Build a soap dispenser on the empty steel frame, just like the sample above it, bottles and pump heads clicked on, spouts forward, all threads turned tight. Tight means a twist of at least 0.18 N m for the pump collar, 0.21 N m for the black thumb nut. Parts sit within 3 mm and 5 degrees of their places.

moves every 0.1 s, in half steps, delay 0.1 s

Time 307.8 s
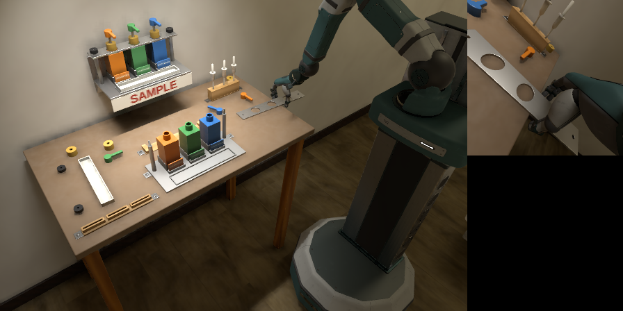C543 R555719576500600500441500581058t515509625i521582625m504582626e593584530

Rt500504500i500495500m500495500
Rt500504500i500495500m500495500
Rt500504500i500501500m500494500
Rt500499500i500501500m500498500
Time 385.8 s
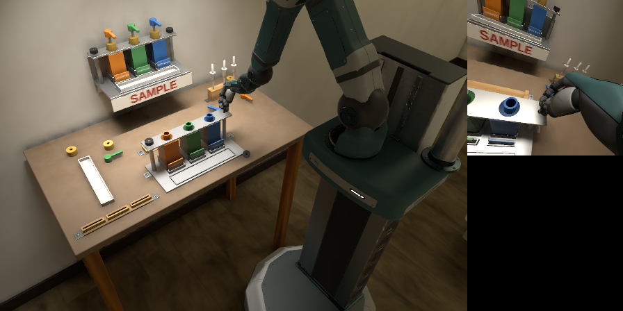C543 R495685512469594491471500596000t518555619i520564624m505541620e545555464

R500498500502498499500t497473505i501509501m499528506
R497498502506488491500t498466506i501515502m499538506
R492500503508476483500t497457505i501514501m500529502
R492506498509472477500t497455504m500515499
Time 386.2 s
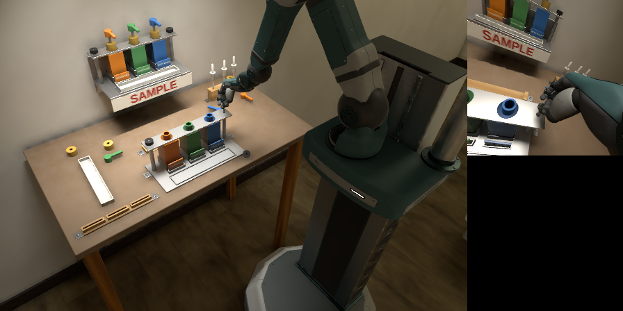C543 R494684513473596492466498594014t517545619i521575625m504572627e545555464

R492510495509470477500t497454502i500503500m500504499
R496512493510470479500t498453501
R497514492510470479500t499452500
R499518491509470477500t498454499
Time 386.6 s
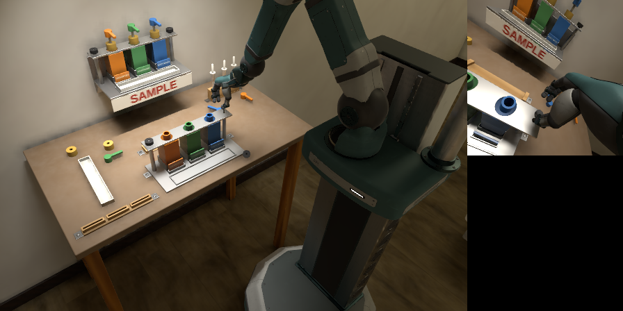C543 R492683516488599496446497584037t516528620i521580626m504580625e545555463

R500520488508472479500t501457499
R488522481503478486500t499461498
R476522477501486494500t499464498
R475522490499494498500t502469498
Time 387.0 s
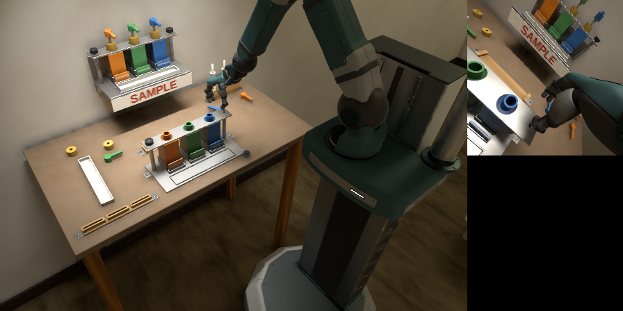C543 R488683516500600501431499573047t512518623i521580626m504580625e543555463

R482520509t508475498
R491504534501506502500t502508501
R511498540501508502500t499520503
R528498529501510502500
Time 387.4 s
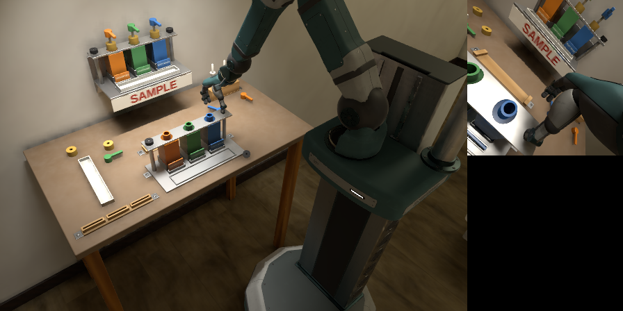C543 R485686520500600500432501573068t517497623i521580626m504580625e540559465

R539500513501508502500t495513501
R539500494500504500500t492509500
R527500476t498503500
R507500462500496500500
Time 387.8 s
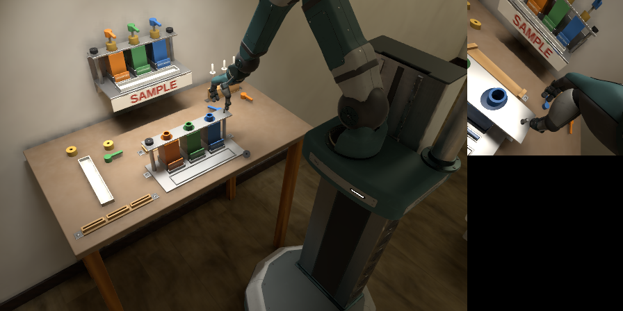C543 R493686521500600500436500577050t514515625i521580626m504580625e543558467

R488500463500492500500t501498500
R470500472500490500500
R460500485500490500500
R461500506
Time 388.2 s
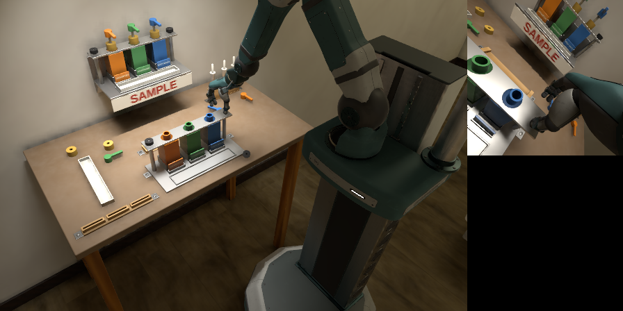C543 R489686514500600500432500573052t515514625i521580626m504580625e542556464

R473500524
R491500534500504500500
R512500537500508500500
R530500528500510500500
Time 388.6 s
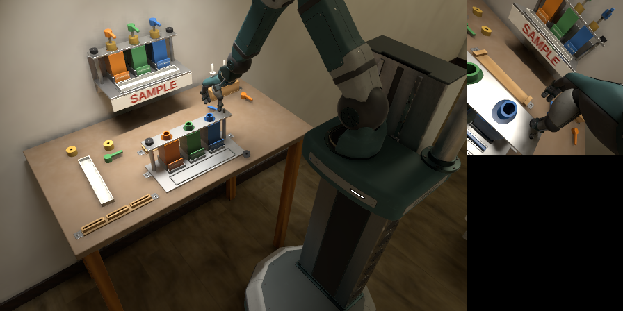C543 R485686520500600500432500573052t515513625i521580626m504580625e540559465

R539498513500508500500
R539498494
R528500477
R509500466500496500500
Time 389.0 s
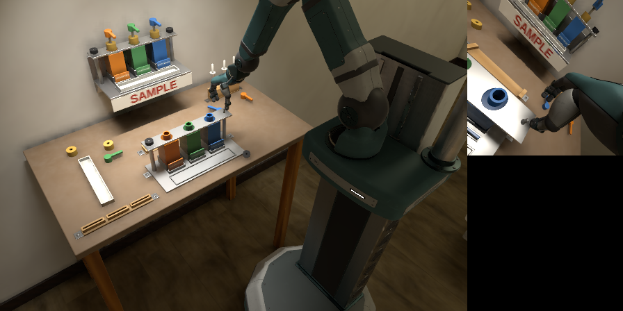C543 R493685521500600500435500576052t515513625i521580626m504580625e543558467

R494500461502490499500
R500500460507480493500
R511498465511474488500
R509500477515470486500
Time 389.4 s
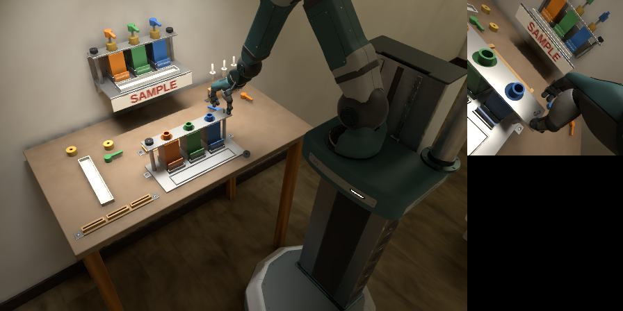C543 R493685513503600504428500569052t515513625i521580626m504580625e543555463

R501502490517470486500
R497502495519470488500
R500500496519470488500
R500500496519470488500
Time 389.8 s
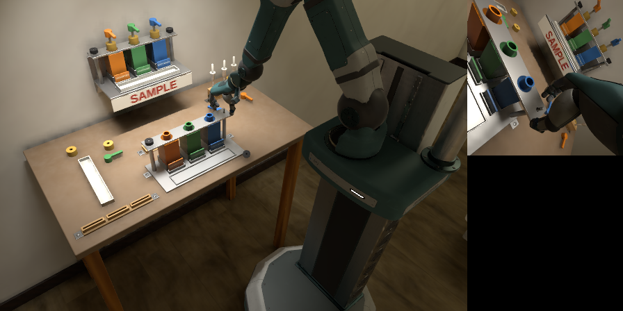C543 R494686511510598519414499551052t515513625i521580626m504580625e543555461

R500502496518474491500
R498502497511484495500
R499500498
hold
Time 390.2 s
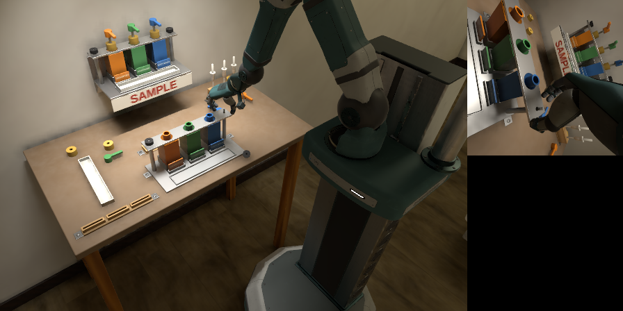C543 R494685511512594531407500537052t515513625i521580626m504580625e542555461

hold
Rt500505500i500495500m500495500
hold
Rt500505500i500495500m500495500
Rt500505500i500499500m500495500
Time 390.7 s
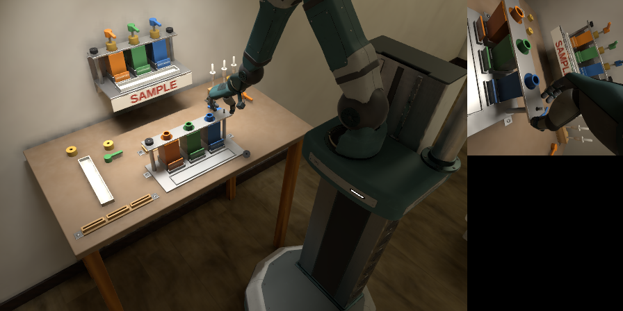C543 R494685511512594530407500537044t515517625i521577626m504576625e542555461

Rt500504500m500495500
Rt500504500m500495500
Rt500505500m500495500
Rm500495500
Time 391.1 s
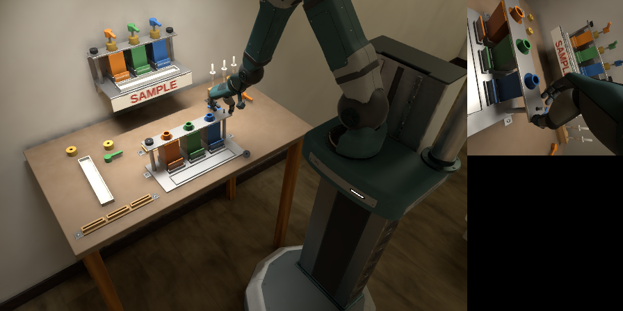C543 R494685511512594530407500537037t515522625i521578626m504570625e542555461

Rt500505500m500495500
Rt500505500m500495500
Rt500505500m500495500
Rt500505500m500495500
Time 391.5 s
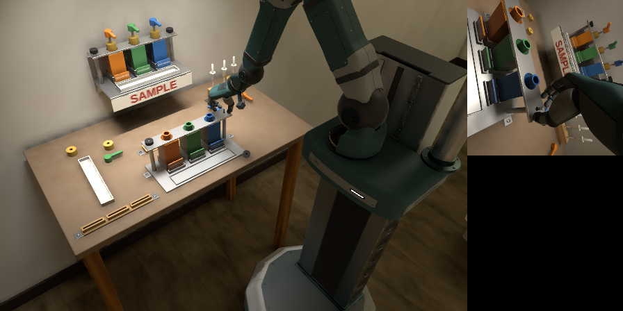C543 R494685511512594530407500537028t515528625i521578626m504564625e542555461

Rt500505500m500495500
Rt500505500m500495500
Rt500505500m500495500
Rt500505500m500495500
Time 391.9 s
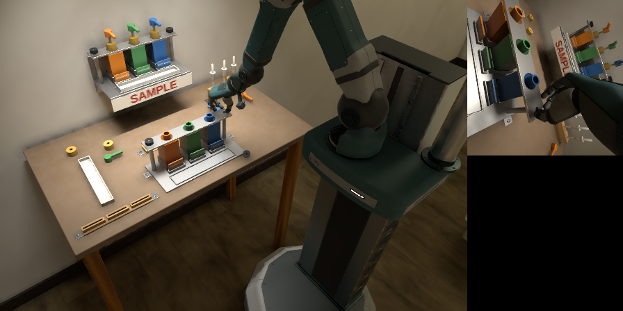C543 R494685511512594530407500537019t515533625i521578626m504558626e542555461

Rt500505500m500494500
Rt500505500m500495500
Rt500506498i500495499m500499499
Rt501515494i500488498m500497497
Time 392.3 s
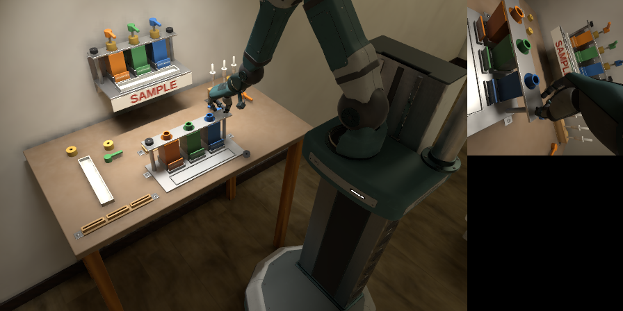C543 R495685511512594530407500537013t515537625i521578626m504551626e542555461

Rt502523489i499482496m500495496
Rt502524489i499481496
Ri500480496m501496498
Ri500479495
R496498500498502501500
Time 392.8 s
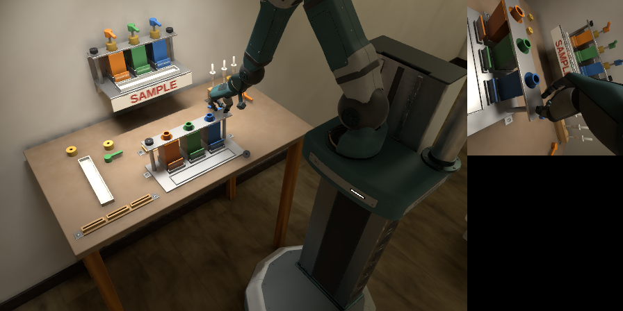C543 R495686511512595530407500538007t516540624i520578626m504547622e542555461

R497498502487516506500m500499500
R496496505476532511500
R496496505474538514500
R497496507476540518500
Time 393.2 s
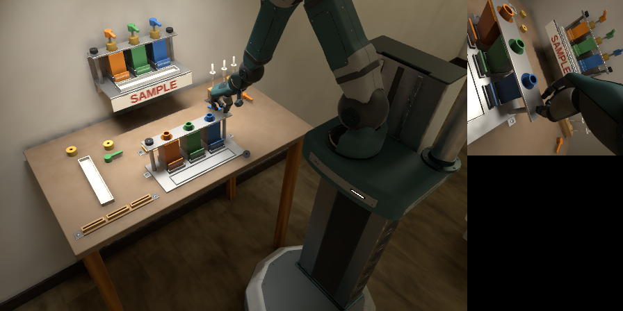C543 R495686511511597520413500549006t516541623i520576625m505546622e543555461

R497496507479540518500
R497496507479540518500t502523490i500485497m500498499
R496496512481542522500m500497499
R498498511483542522500
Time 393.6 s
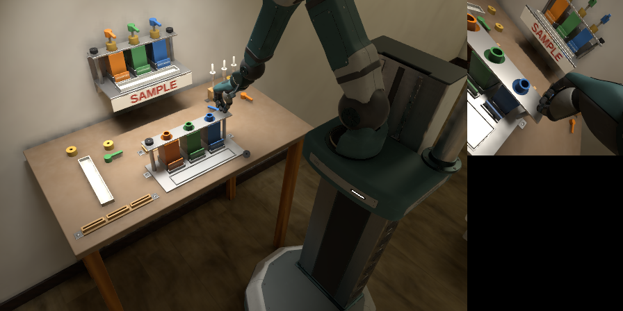C543 R495686510502600501431500572000t518546622i520558621m505547622e544555462

R503498508485540524500t498515493i500496499m500497499
R506498506486540526500
R505500504487540527500t497509496i500495499
R507500503490536525500t497507497i500497500m500501501
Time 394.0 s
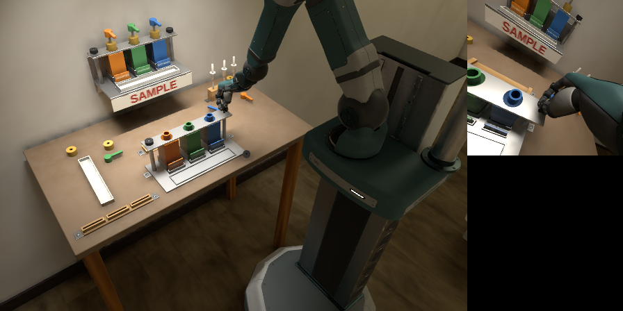C543 R495685511482598491456500590000t521552620i520562623m505544621e545555463

R504500502494520516500t497510495i500495499m500500501
R501500502499506506500t496508496i500496499m500501501
Rt497511495i500494498m500500501
R500500500500500500500t496509496i500496499m500501500
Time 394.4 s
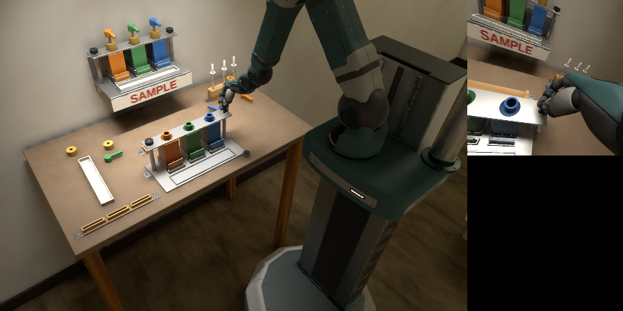C543 R495685512469594491471500596000t521552621i520563623m505543622e545555464

hold
Rt495497500i500501500m500511503
R499498503501498497500t494475504i500511502m499523505
R496498505505488490500t494462504i500516502m499534505
R490500504509476485500t493461503i500514501m500532503
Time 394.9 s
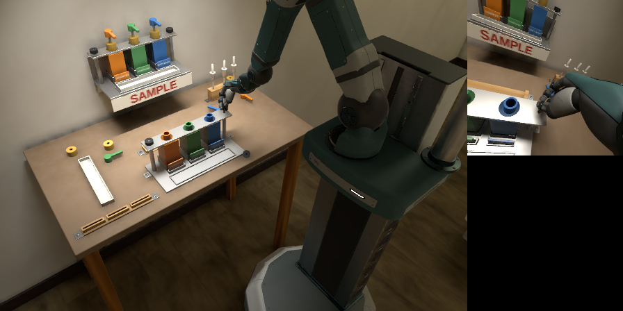C543 R495684513470595491470499595002t521545621i521569625m504557624e545555464

R492504503511472481500t493465500
R490502506510470479500t498488499m500508499
R489502505510470479500t500499500m500502500
R489500505511470481500
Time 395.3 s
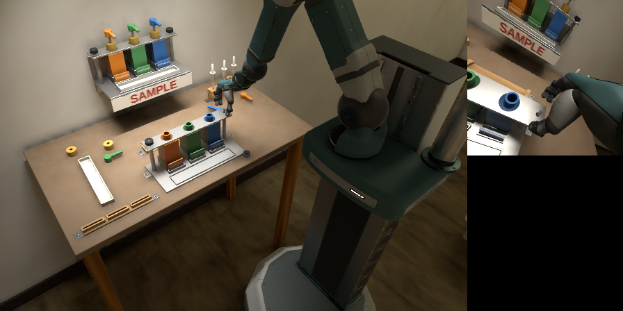C543 R493685514486599494450498587057t514509624i521580625m504581625e544555464

R492500505511470481500t500504500
R488500503508472483500t500502500
R473500496506480491500
R462500493503488498500
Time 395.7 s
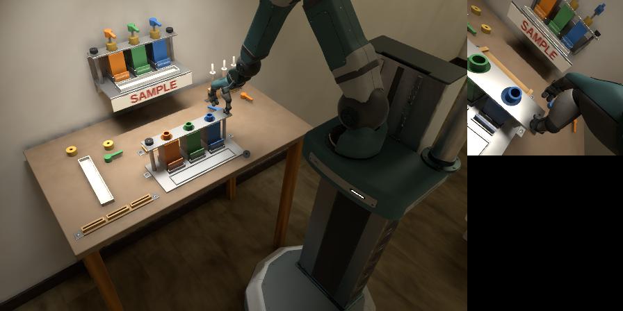C543 R491685515500600500433500574052t515513624i521580625m504581625e543556464

R462500508
R473500524
R492500536500504500500
R512498537500508500500
